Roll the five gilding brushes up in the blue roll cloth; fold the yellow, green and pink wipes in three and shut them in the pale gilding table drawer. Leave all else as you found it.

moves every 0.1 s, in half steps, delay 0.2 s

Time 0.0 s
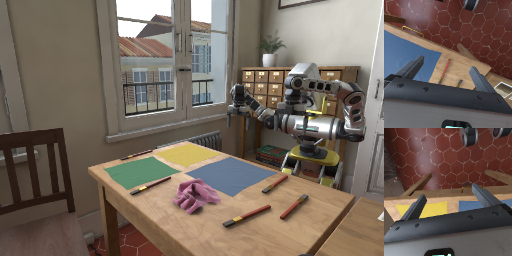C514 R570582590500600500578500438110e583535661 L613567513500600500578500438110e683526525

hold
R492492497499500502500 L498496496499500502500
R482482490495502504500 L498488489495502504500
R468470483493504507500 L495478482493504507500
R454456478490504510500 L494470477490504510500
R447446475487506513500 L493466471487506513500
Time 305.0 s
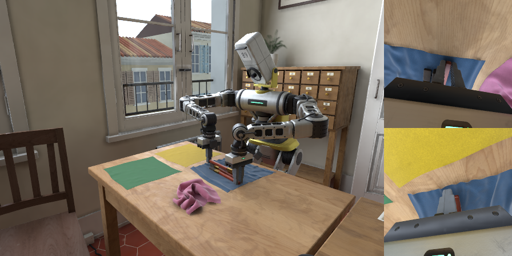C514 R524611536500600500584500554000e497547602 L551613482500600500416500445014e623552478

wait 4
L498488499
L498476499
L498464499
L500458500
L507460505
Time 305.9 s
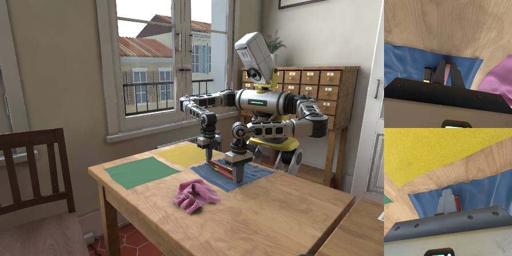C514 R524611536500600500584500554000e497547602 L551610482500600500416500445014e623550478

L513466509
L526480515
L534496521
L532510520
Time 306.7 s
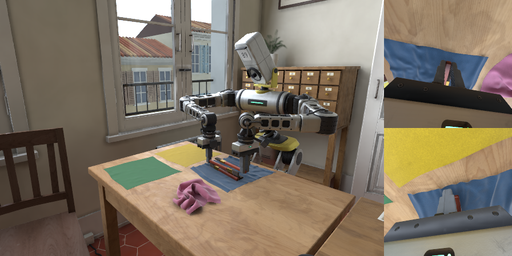C514 R524611536500600500584500554000e497547602 L559604487500600500416500445014e630549476

hold
hold
L500500500
R501500498
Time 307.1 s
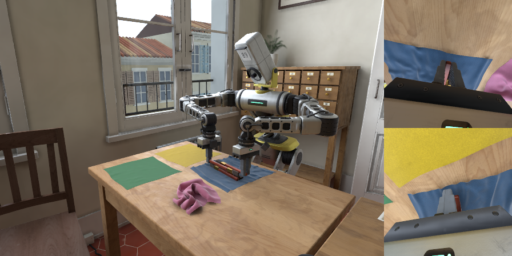C514 R524611536500600500584500554000e497547602 L559606487500600500416500445014e630550476

R502500497 L498504499
R503500495 L498510499
R505500493 L498512499
R505500493 L498510499
L498506499
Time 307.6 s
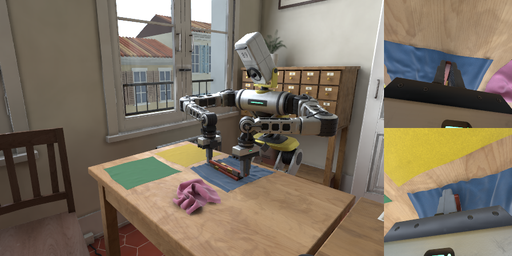C514 R525611535500600500584500554000e497548601 L559608487500600500416500445014e630550477

hold
hold
hold
L500500500500500500510
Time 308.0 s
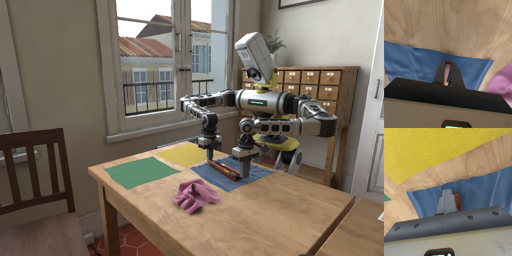C514 R525611534500600500584500554000e497548600 L559608487500600500416500445014e630551477

L500500500500500500507
hold
hold
hold
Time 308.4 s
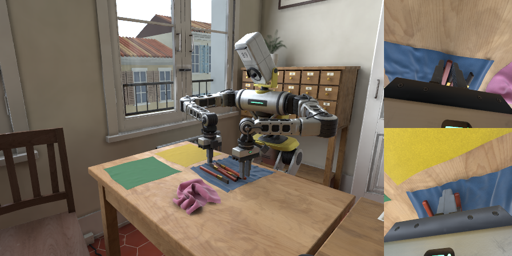C514 R525611534500600500584500554000e497548600 L559608487500600501416500445021e630551477

hold
L508500488
L513500477500500500495
L516502472
L516504477500500500482e517492497
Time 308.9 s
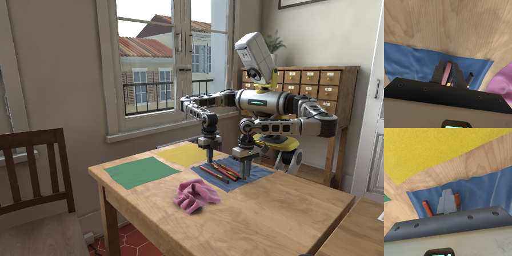C514 R525611534500600500584500554000e497548600 L560608485500600500416500445021e632551476

L511506484
L503504492
hold
L495500504
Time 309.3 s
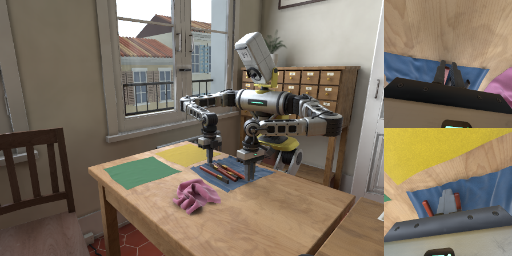C514 R525611534500600500584500554000e497548600 L562609481500600501416500445014e634550476

L493500510
L491500513
L490500518
L489500519
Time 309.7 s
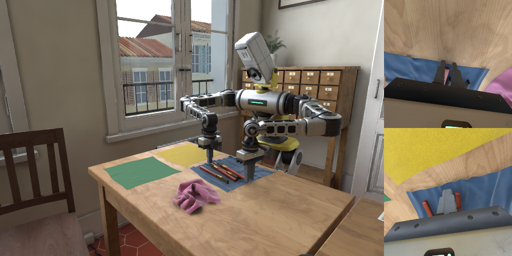C514 R525611534500600500584500554000e497548600 L561609482500600500416500445014e633550476

L488502518
L489502516
L491500513
L495500511
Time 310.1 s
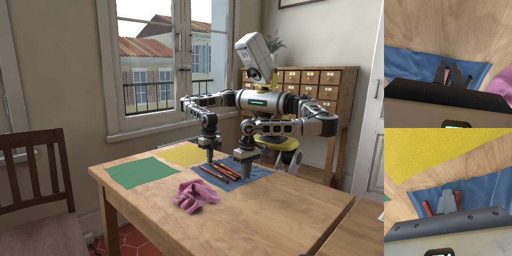C514 R525611534500600500584500554000e497548600 L559609486500600500416500445014e630550477

hold
L499500502
hold
hold
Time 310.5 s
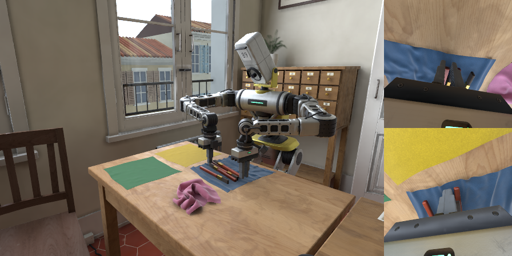C514 R525611534500600500584500554000e497548600 L558609488500600500416500445014e629551477

R478486497500500500510 L487488477500500500505
R456472494500500500521 L470478452500500500510
R443474480 L450482446500500500507
R442486465500500500509 L435494453499500502506
R440500456 L428506453
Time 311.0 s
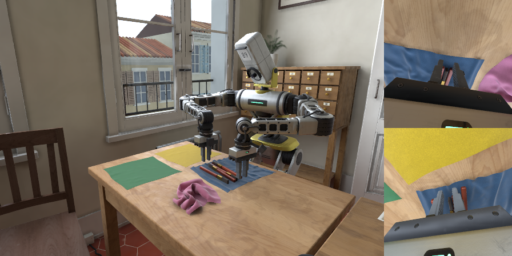C514 R517607532500600500584500554021e497546601 L552606480500600501416501445021e624549478

R443510459 L433512456
R467508475 L459510474
L486504493
R500500500 L498502499
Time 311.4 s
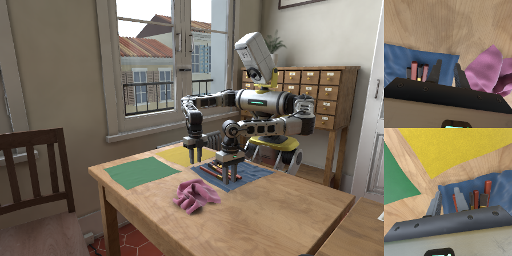C514 R506608524501600500584499554030e499547596 L539608472500600501416500445030e610550483

hold
hold
hold
R527496531500500500480 L531498514500500500481e531490483
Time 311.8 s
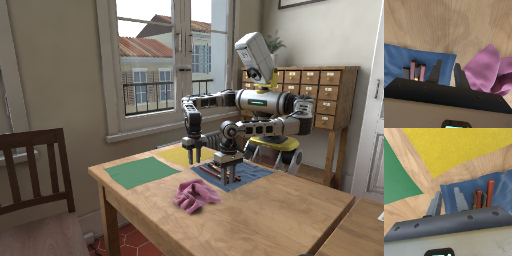C514 R506608524500600500584500554030e499547596 L538608471499600500416500445030e610550483

R556492560500500500470e477488547 L563496531500500500470e566492470
R569492572 L575494539
R570502565 L570502539
R560524551 L554522535501500498500
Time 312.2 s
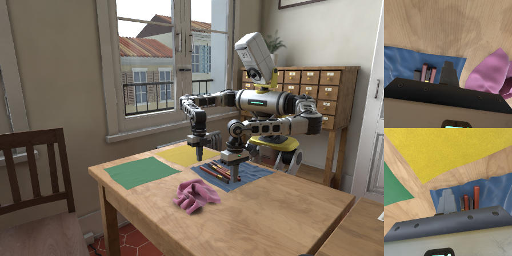C514 R516606534500600499584501554000e496545604 L549607477499600500416499445000e622549478

R546538532 L537536528
R526530515 L519528515
hold
L501500503
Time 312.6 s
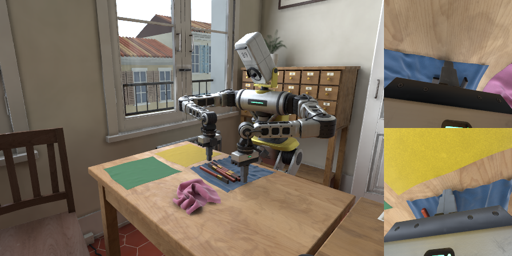C514 R526612542500600500584500554000e495549607 L558613483500600500416500445000e630552477

hold
R501500498
R505500493 L498500503
R509500487 L494500508
R511500484 L493500510
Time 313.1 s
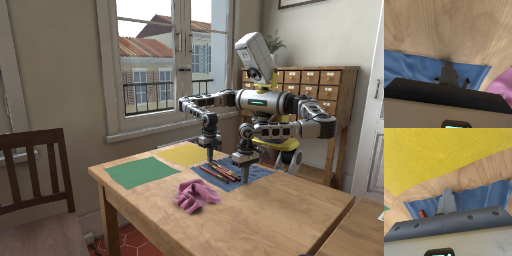C514 R527612542500600500584500554000e495549606 L558613483500600500416500445000e629552477

R510500482 L493500510
R509500484 L493500510
R509500487 L494500508
R507500490 L495500507
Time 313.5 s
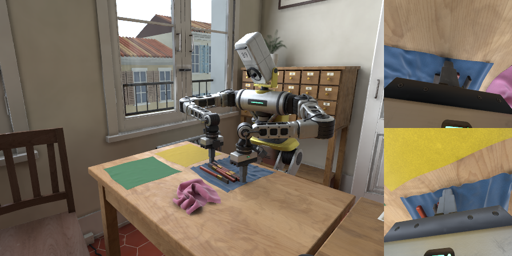C514 R529612538500600500584500554000e497549602 L556613485500600500416500445000e628552477

R505500493 L497500505
hold
hold
hold
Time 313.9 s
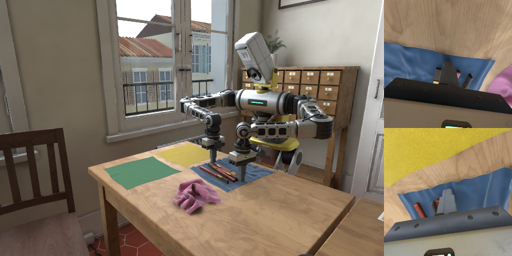C514 R530612537500600500584500554000e497549600 L555613487500600500416500445000e627552477

R494494505500498500500 L503492492500502500500
R489486512500494500510 L507484486500506500510
R487480508500484500507 L503480485500516500507
R488476499500474500508e497480505 L498478489500526500510
R486474493500470500500 L494474488500530500500
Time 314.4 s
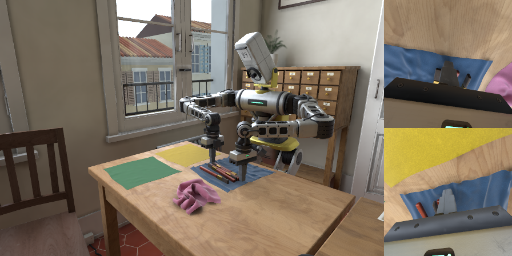C514 R528610538500600500582500557010e496548603 L556610485500600500414500449010e628551477

R486476493500468500500 L491474489500532500507
R485484490500466500500 L487484491500534500500
R482494488502466501504 L485496490500534500500e489490502
R480500486502466501500 L484500489500534500500
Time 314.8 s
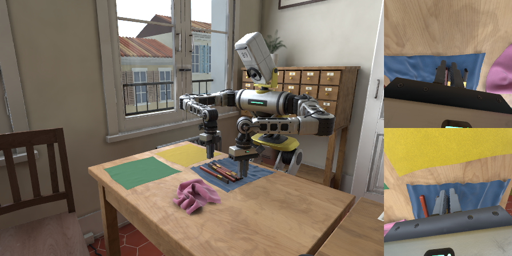C514 R525605537500600500566500575010e496545603 L555605482500600500405500470012e626549477

R480502486500468500500 L482500488500532500504
R483502486500468500500 L482502490500532500500
R483502486500466500504 L484502489500534500500
R481502485500466500500 L484502489500534500500
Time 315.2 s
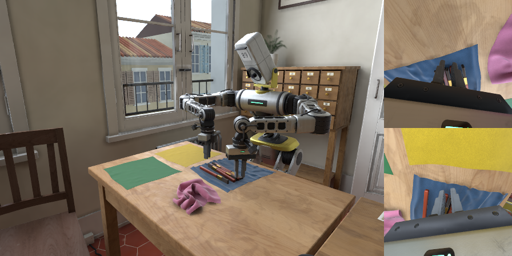C514 R521605534500600500545500589014e497545601 L551605480500600500400500495016e623548478

R480502486500466500500 L482502490500534500503
R480500486500466500500 L481502489500534500500
R481500485497468501504e503496492 L482502488499532502500
R481502485497468501500e503494492 L484502489499532502500
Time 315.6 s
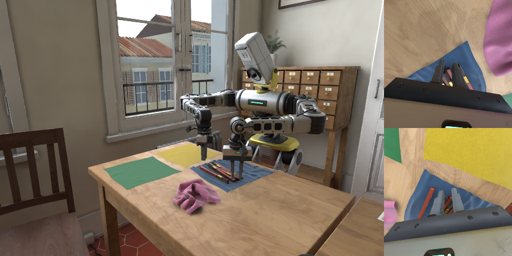C514 R517605531500600501520499598018e498545599 L547606477500600501402500522019e618548479

R480502486500466500500 L482502490500534500505
R480502486500466500500 L482500488500534500500
R481502485500466500504 L482500488500534500500
R481500485500466500500 L484500489499532502500
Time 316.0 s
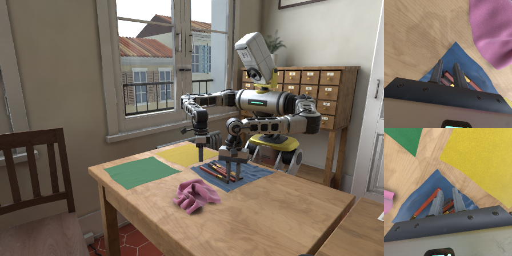C514 R513606527500600500495500600022e498545597 L543606475500600501411500546024e614549481

R480500486500468500500 L482502490499532502503
R480502486499468502500 L482502490500534500500
R482502488499468502503 L482502490500534500500
R485500487500470500500 L484500489500530500500
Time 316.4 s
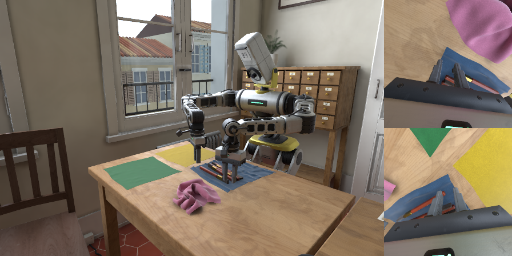C514 R508606524500600500470500595026e500546595 L539606472500600500426500567027e610549483

R486500488500474500500 L487500491500524500503
R488502492500480500500 L490500493500518500500
R492500494500486500500 L493500495499514502500
L497500498
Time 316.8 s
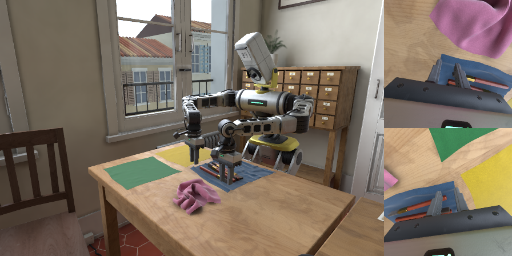C514 R505606521500600500450500586029e501546593 L536606470500600501442500581030e606549485

hold
R500500500499500502500
hold
hold
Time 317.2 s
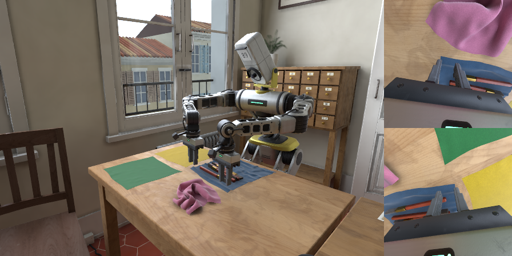C514 R504606521500600500446500584029e501546593 L535606470500600500445500584030e606549485

R497528498 L498528499e493506503
R496552495 L498552499
R499540497 L498540499
R500512500 L500512500
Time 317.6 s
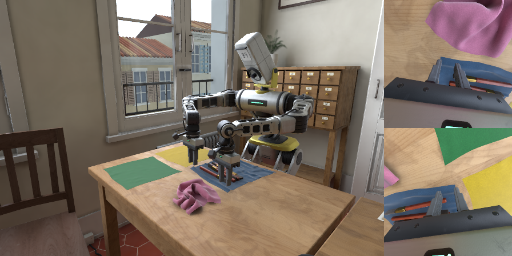C514 R504610521500600500446500584029e502549592 L535610470500600500445500584030e605551485

hold
hold
hold
R500502500 L500502500
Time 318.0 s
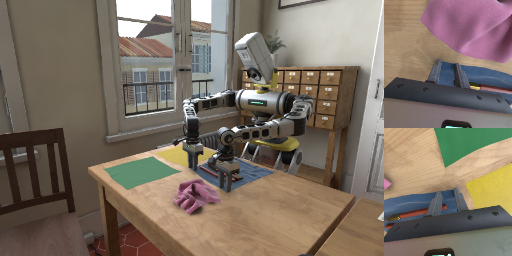C514 R504614520500600500446500584029e502550592 L535614470500600500445500584030e605552486

R500506500 L500504500
R500508500 L500506500
R500510500500500500496 L500508500500500500495
R502510497 L498508503
R503510495501500498496 L497508505501502498493
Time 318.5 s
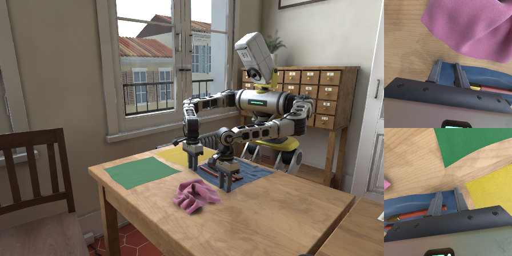C514 R504614520499600500446500584029e502550592 L535614470499600500445500584030e605552486

R503510495 L497508505
R503510495500500500495 L497508505500500500496
R505508493 L497506505
R503508495500500500496 L498508503501500498496
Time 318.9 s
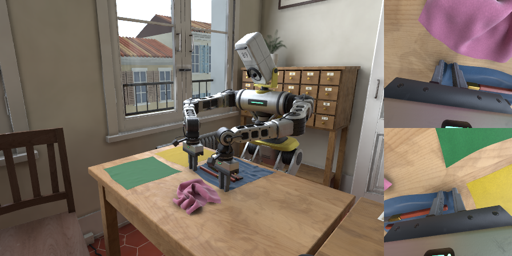C514 R504614519500600500446500584017e502550591 L535614470500600500446500584017e604552486

R505508493 L495508507501500498500
R506508492501500498494 L494506508500500500494
R505508493501500498494 L497508508500500500494
R505508496500500500495 L498508503500500500495
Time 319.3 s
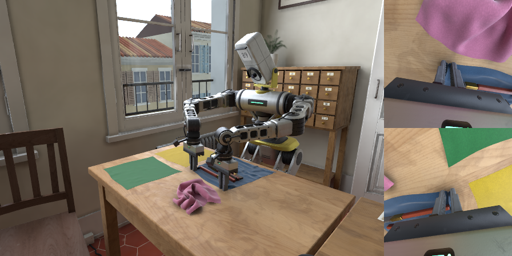C514 R505614518500600499446500584004e503550589 L534614472500600500446500584004e604552487

L498508503
hold
R501508498
hold
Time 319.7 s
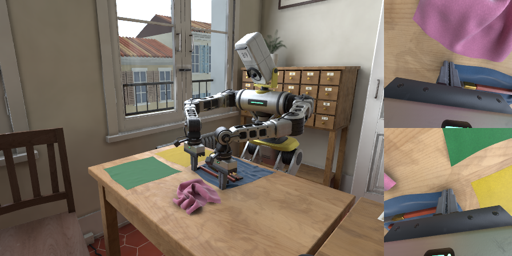C514 R506614517500600500446500584002e503550589 L533614472500600500446500584002e604552487

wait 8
R503498499501508498500 L501498503501492498500
R504488501501516498500 L502488504503484499500
R506476502500524500500 L504476505502474501500
R507470505500532500500 L507472507500466500500
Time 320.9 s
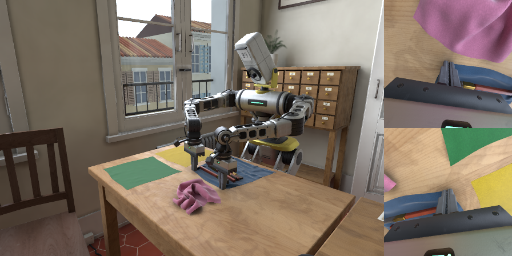C514 R506613517500600500451500587002e503550589 L533613473500600501441500581002e604552486

R509474504500536500500 L510474510500464500500
R511476505500538500500 L512476511500464500500
R513476509500536500500 L515476510500464500500
R515478510501536498500 L515478513501464498500
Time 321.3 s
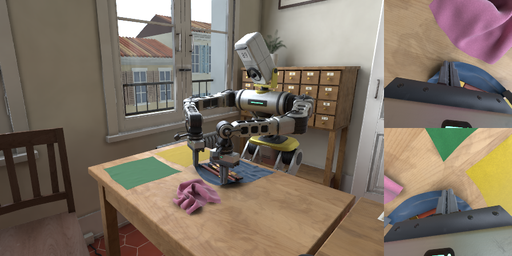C514 R508607518500600500475500597002e502548590 L536607475500600500422499562002e607549484

R518482510501536498500 L517482514501464498500
R516486511500536500500e494486508 L519486515500464500500e522488489
R516488511500536500500 L519488515500464500500
R518488512500536500500 L519488515500464500500
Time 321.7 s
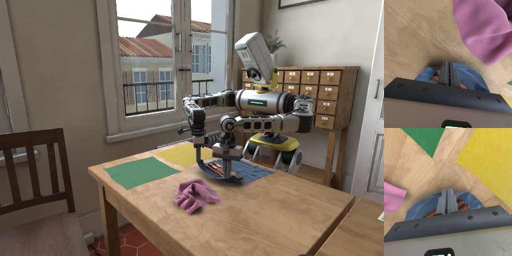C514 R512603521500600500503500600002e501545592 L539603478500600500408500538002e612547482

R521490512500536500500 L520490514501464498500
R519492511500536500500 L518492512501464498500
R518496512501536498500 L517496514500464500500
R516498511501534498500 L517498514500466500500
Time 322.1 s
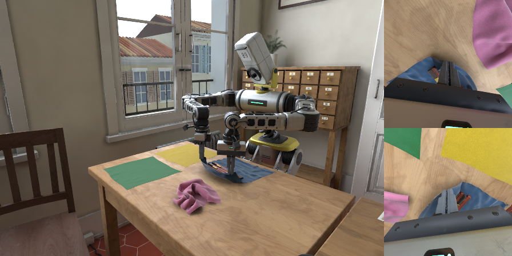C514 R516601523500600500530500595002e500544594 L543600481500600500401500511002e616547480

R512500508500520500500 L512500508500478500500
R503500502500506500500
hold
hold
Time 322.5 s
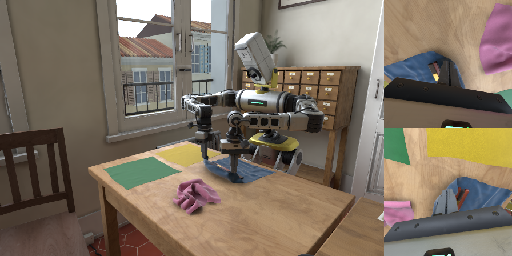C514 R518600525500600500545500589002e499544595 L546600483500600500400500495002e618547479

hold
hold
R510502507502516501500 L507500505500486500500
R517502514502532501500 L515500510501470498500
R519502515499538502500 L518500512501464498500
